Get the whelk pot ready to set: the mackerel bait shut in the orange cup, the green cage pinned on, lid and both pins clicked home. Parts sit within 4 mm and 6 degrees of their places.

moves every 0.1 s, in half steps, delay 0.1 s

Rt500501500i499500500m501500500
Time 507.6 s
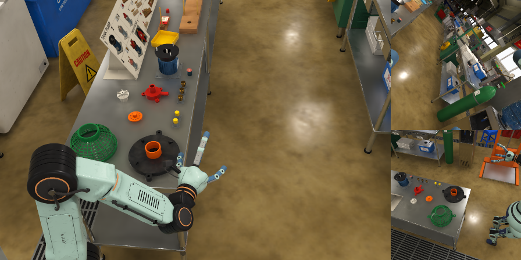C546 R501734445532507594588462473142t500418647i571541647m429541647e419668380

R509512508497498504500t500512500i490494500m510494500
R520532522492496509500
R537554538484494517500t500510499i491495499m509495499
R549572550477492526500t500507499i491495499m509495499
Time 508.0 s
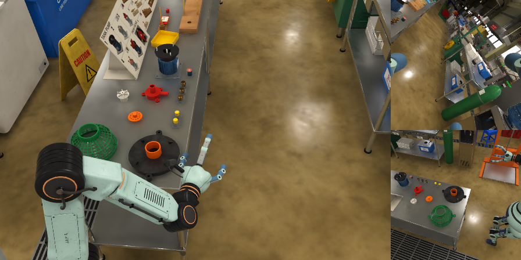C546 R503739448530512595590465476125t500429647i561535647m439535647e422669381

R554580555469492533500t500506500i490495500m510495500
R554578555465494532500t500505500i490494500m510494500
R554578555459498531500t500506500i489494500m511494500
R551576553456502528500t500507500i490494500m510494500
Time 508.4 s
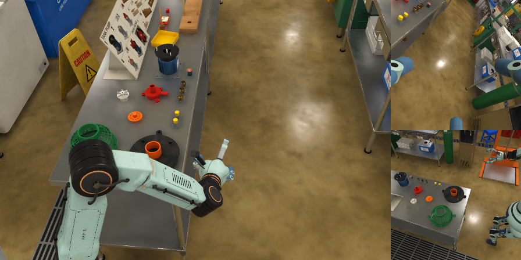C546 R515757460519539590598482488103t500437647i550529647m450529647e438673387

R549572552453508521500t500508500i490494500m510494500
R549570552452512515500t500509500i490494500m510494500
R550574555451518509500t500509500i495497500m505497500
R552578557453524501500t500509500i496497500m504497500
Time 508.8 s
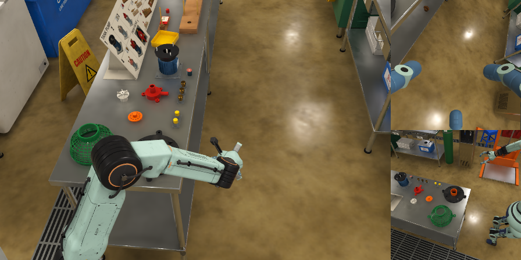C546 R525774471515570570599494486078t500447646i538522647m462522647e449680395

R552580559460528488500t500511500i496498500m504498500
R552584559467528479500t500502500i495497499m505497499
R551582561480524476500t500510498i484491496m516491496
R551582561492518476500t500503500i497498500m503498500
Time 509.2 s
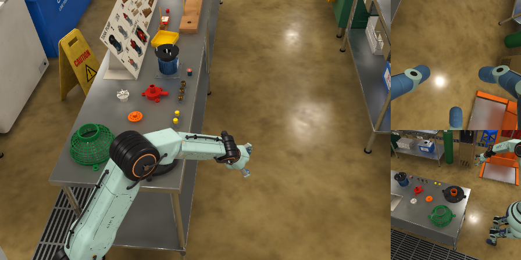C546 R537792483532584544593480471064t500456646i533519646m467519646e456691410

R543570549499510484500t500512498i490494497m510494497
R532554535t500500501i507504502m493504502
R519532520
Ri508505502m492505502
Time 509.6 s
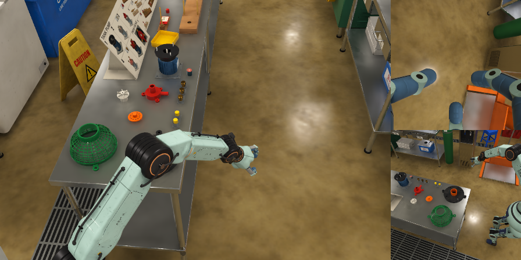C546 R546806492542581541589471466051t500464646i528516645m472516645e463705421

hold
hold
hold
B502498497
B506493490
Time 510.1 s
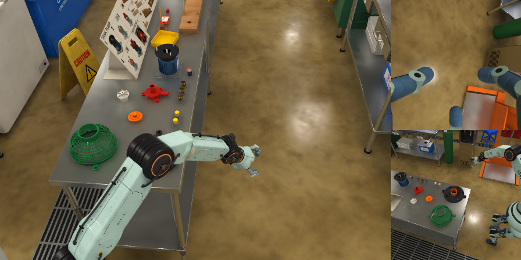C546 R546807493542581541589471465061t500461647i533519647m467519647e464706421

B511487479
B517480469
B521474461
B524469454
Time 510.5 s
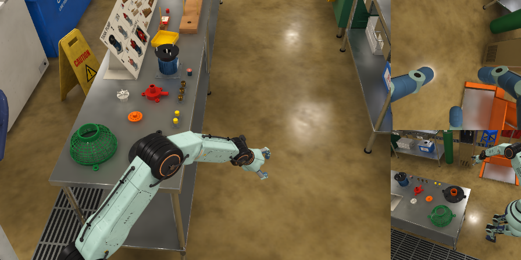C546 R559806488545581538587471460061t500461647i533519647m467519647e473706421

B527466449
B528465447
B528464446
B528465448
